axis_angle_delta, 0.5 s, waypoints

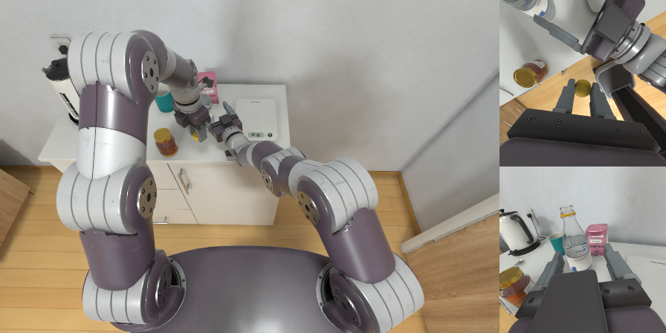R 647 138 134, 86 51 -5, 51 -86 0, 78. L 503 170 186, 1 0 -100, -64 -77 -1, 30. Camera 11 3 804, 52 1 -85, 2 -100 0

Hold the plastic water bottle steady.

right position: 0.3 2.5 -1.1; rotation: 0.34 0.21 0.92 0.1
left position: -2.0 1.0 5.9; rotation: -0.01 0.02 1.00 23.4; gripper: 1.9
